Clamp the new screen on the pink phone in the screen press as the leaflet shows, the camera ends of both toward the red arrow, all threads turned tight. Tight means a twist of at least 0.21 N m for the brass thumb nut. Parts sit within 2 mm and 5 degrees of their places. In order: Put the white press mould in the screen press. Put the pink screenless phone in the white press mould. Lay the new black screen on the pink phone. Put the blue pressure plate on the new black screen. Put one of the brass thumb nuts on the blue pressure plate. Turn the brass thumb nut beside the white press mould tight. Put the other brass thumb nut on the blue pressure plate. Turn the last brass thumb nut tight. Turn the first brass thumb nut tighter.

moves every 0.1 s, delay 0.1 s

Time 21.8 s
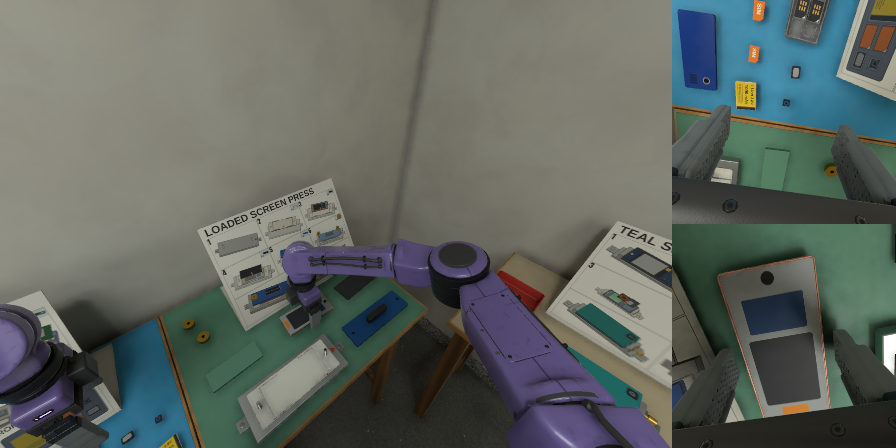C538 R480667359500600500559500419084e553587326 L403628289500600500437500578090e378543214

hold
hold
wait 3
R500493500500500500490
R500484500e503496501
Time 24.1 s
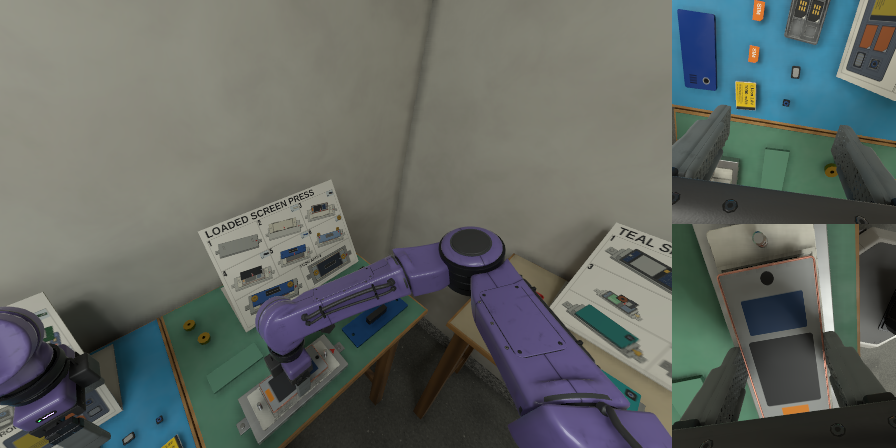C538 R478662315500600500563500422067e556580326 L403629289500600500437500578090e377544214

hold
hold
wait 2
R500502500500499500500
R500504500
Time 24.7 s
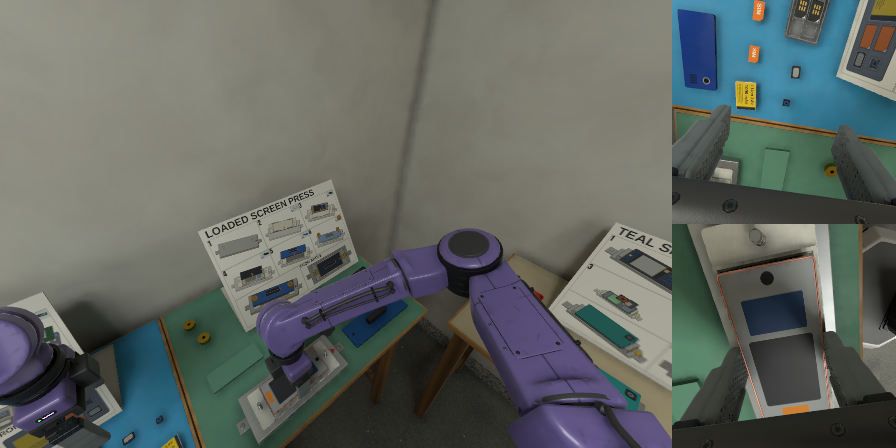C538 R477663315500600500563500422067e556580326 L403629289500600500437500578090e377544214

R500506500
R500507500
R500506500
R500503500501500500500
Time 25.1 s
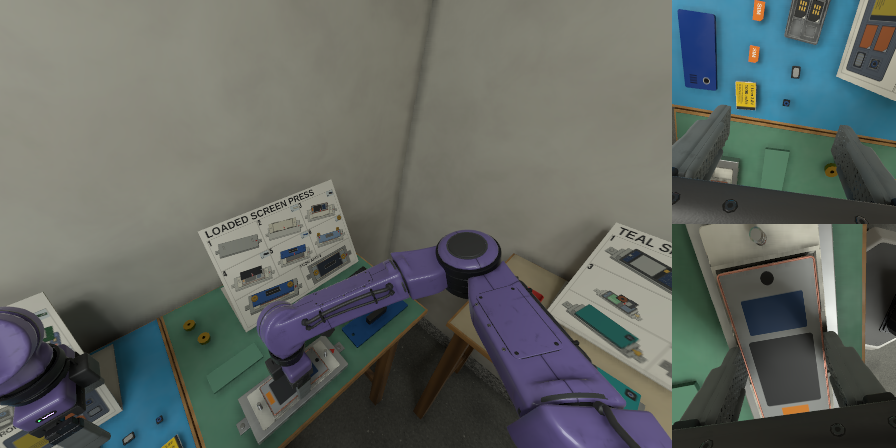C538 R477665315500600500564500423067e555581326 L403629289500600500437500578090e377544214

R500501500
hold
hold
R500501500500500500510
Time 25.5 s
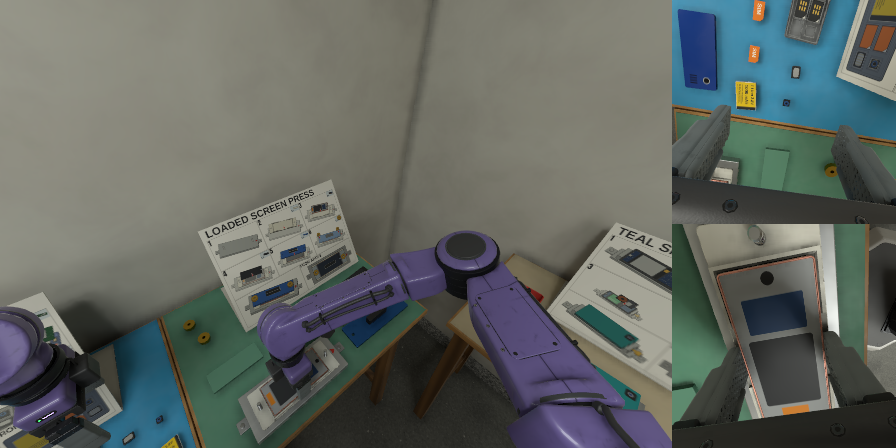C538 R477665315500600500564500423067e555581326 L403629289500600500437500578090e377544214

hold
hold
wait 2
R501496500
R501492500
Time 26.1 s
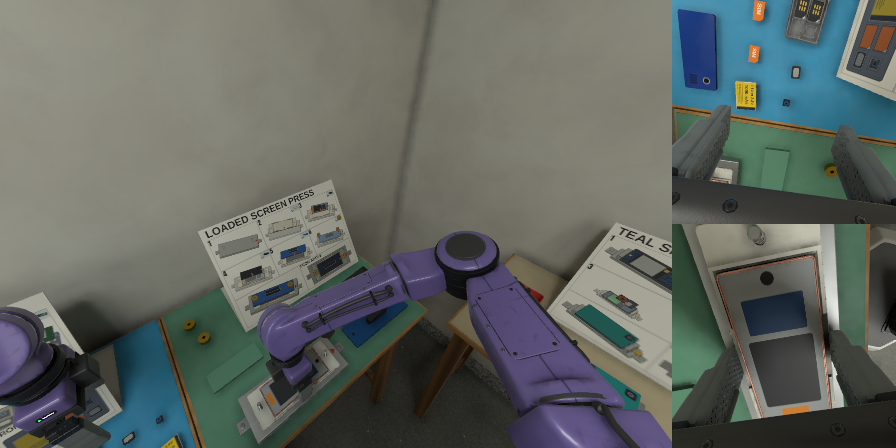C538 R477666315500600500564500423077e555581326 L403629289500600500437500578090e377544214

R501483500
R500474501e505487500
R505468510e513486500
R512468524500499500500
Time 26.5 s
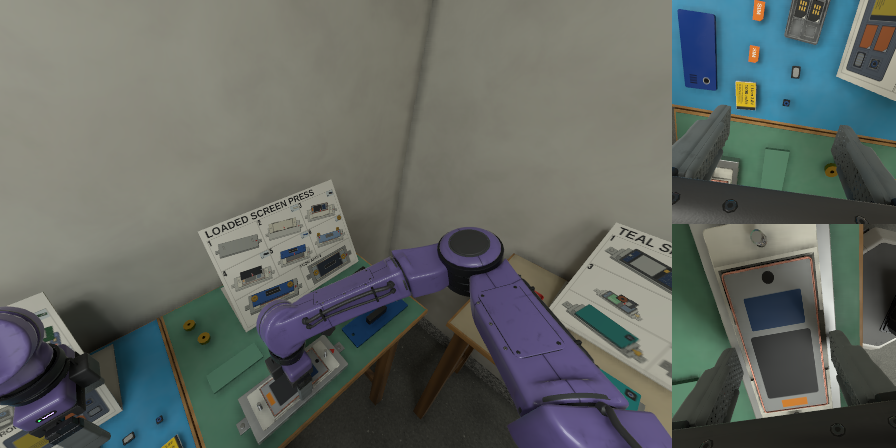C538 R478660315500600500564500423077e557578326 L403629289500600500437500578090e377544214

R521476538
R528487550
R532495557500499500500
R534500561500498499503e528507497
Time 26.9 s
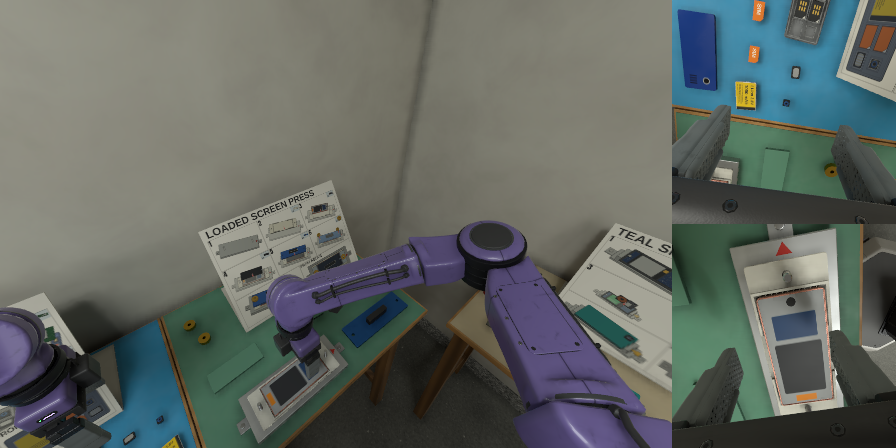C538 R484653327500600500564500423077e566576326 L403630289500600500437500578090e377544215

R534501562e527508496
R534502562500498500500e521510497
R534502562e517507497
R535502562501499500500e515507497
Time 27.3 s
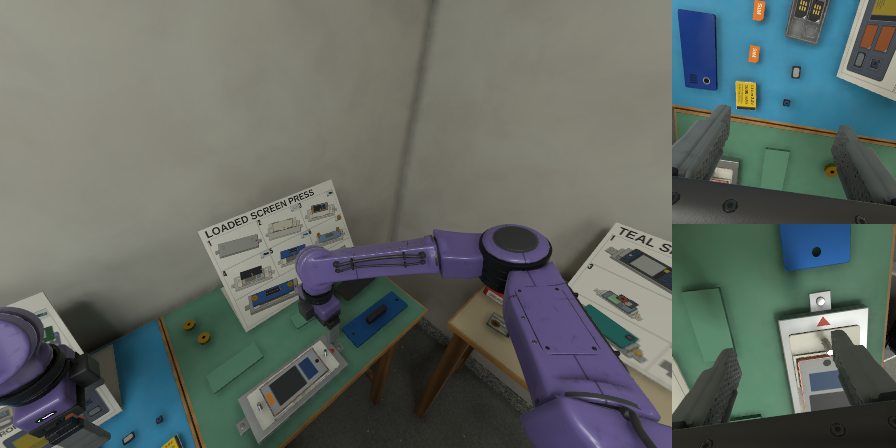C538 R494653346500600500566500425080e573578324 L403629289500600500437500578090e377544214

R535503562501499500500e509509499
R534502562501498500500e505508499
R534501562e500509500
R534502560
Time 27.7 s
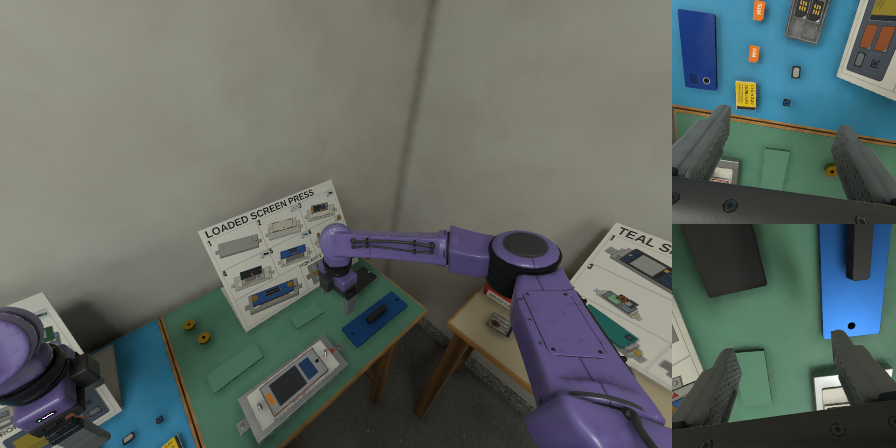C538 R505654365500600500567500426080e576580324 L403629289500600500437500578090e377544214

R531502556500499500500
R527502549
R521501538
R515501528501499500500
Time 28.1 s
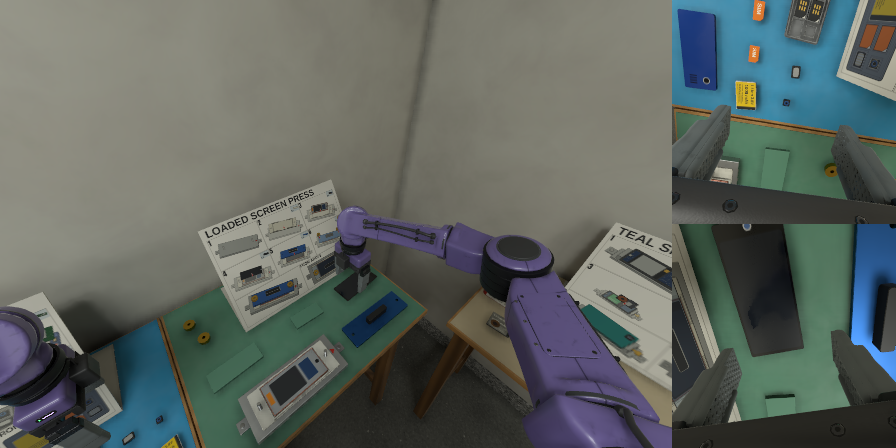C538 R514655382500600499568500427080e572583325 L403629289500600500437500578090e377544214

R509500518
hold
hold
R501500501
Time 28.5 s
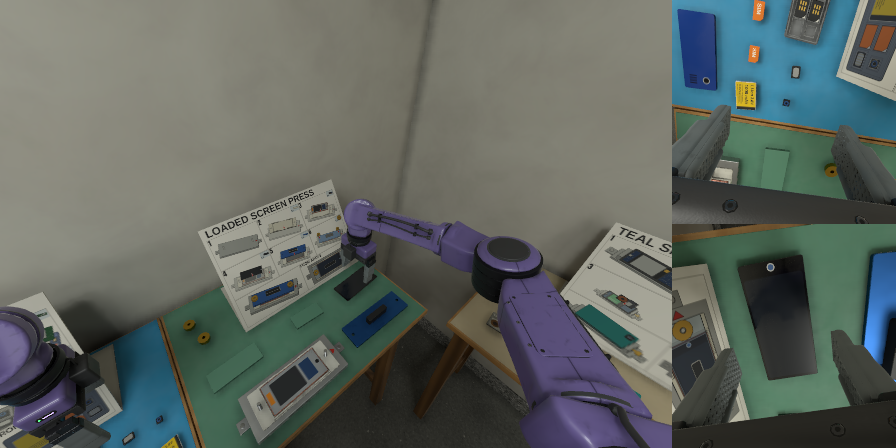C538 R517655388500600500569500427080e571583325 L403629289500600500437500578090e377544214

hold
hold
R500505500
R500511500
R500520500500500499500
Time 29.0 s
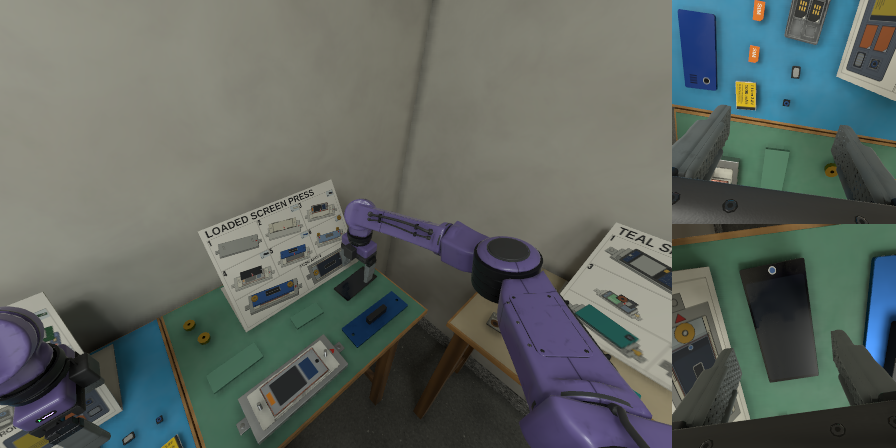C538 R518656388500600500569500427080e571584325 L403629289500600500437500578090e377544214

R500525500e494514500
R500526500
R500525500
R500521500
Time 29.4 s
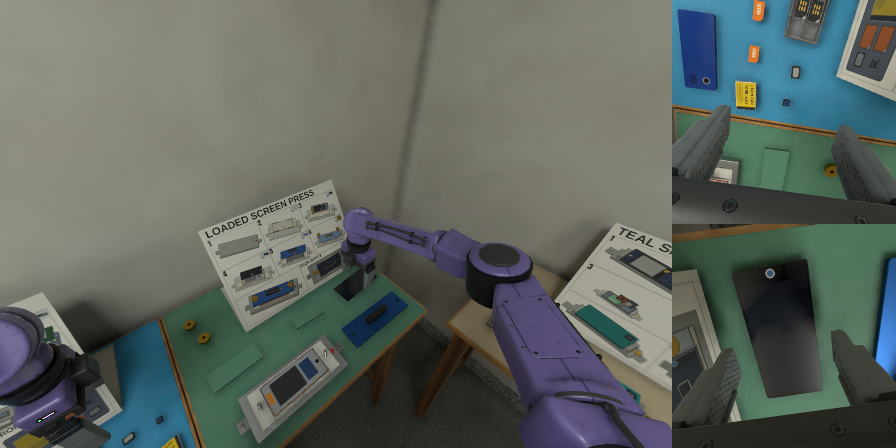C538 R518664388500600500569500427080e569588325 L403629289500600500437500578090e377544214

R500518500
R500511500
hold
hold
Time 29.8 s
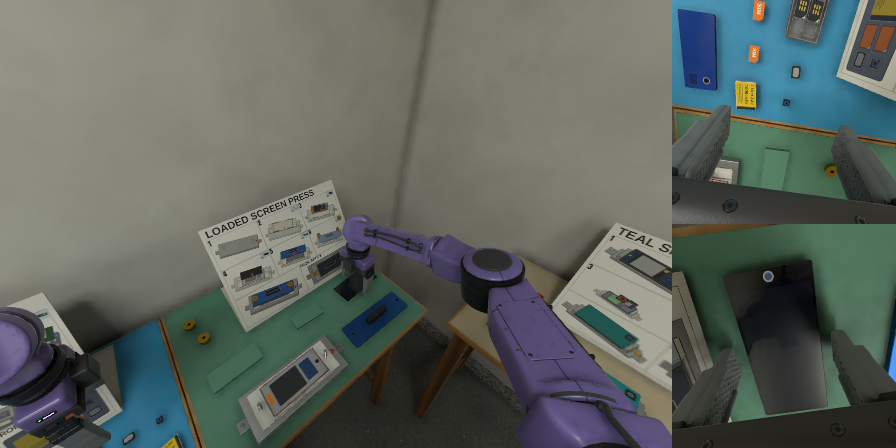C538 R518668388500600500569500427080e568590325 L403629289500600500437500578090e377544214

R500501500500500500479
hold
hold
hold
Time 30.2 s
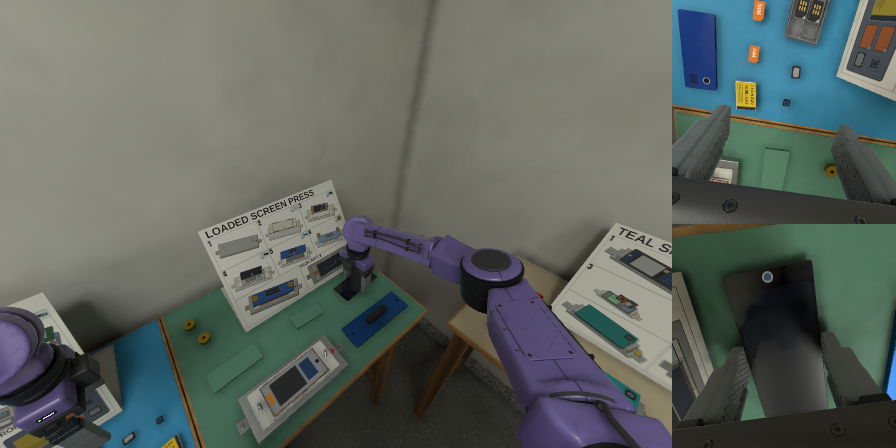C538 R518668388501600500569500427063e567590325 L403629289500600500437500578090e377544214

hold
R500500500500500500495
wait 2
R500492500
R500484499
R498470496
R495461489e513482500
R486462474500501500500e518480498
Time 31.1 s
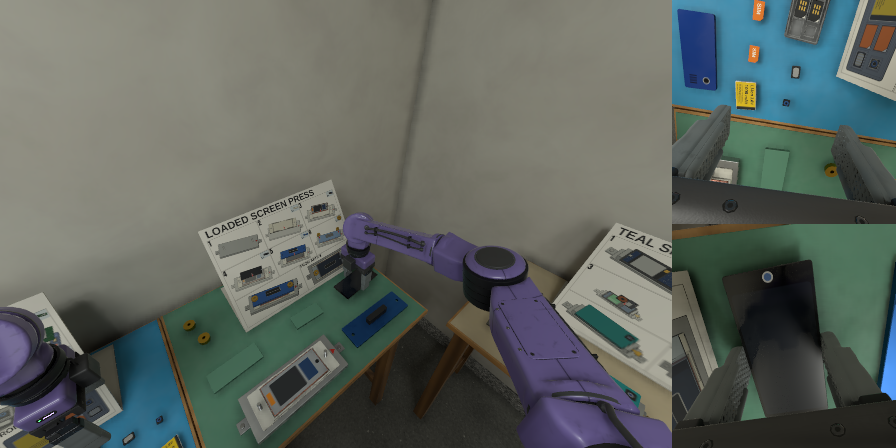C538 R517663387500600500569500427063e570586325 L403629289500600500437500578090e377544214

R478470458e518482498
R470482444499502500500e516485497
R466491437499502500500e511488498
R465496433499502500500e504492499
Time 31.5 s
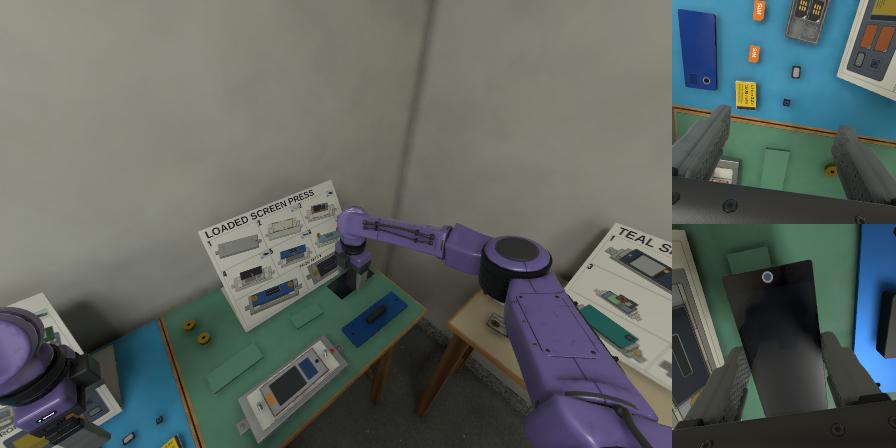C538 R510654375500600501568501426063e575581324 L403629289500600500437500578090e377544214

R464499432499502500500
R464499432
R464500431499502501500
R464500431e485494503
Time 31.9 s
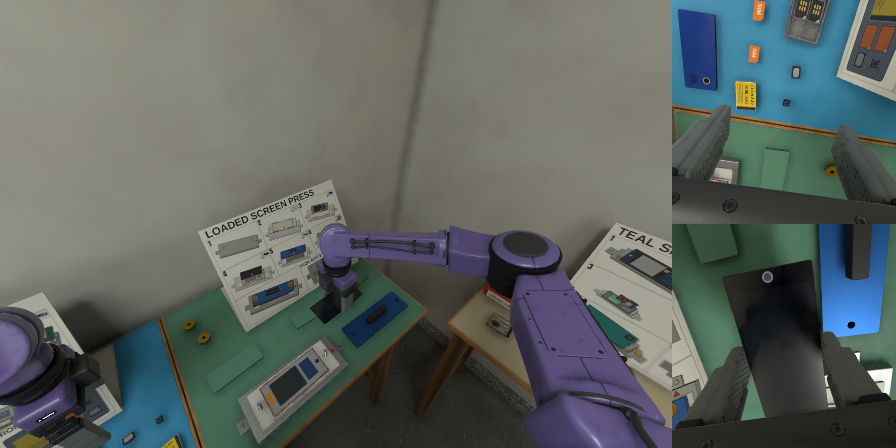C538 R499653355500600501566500425063e574578324 L403629289500600500437500578090e377544214

R463500431499502500500e477495504
R464501432499502500500
R464501433
R467502438500502500500
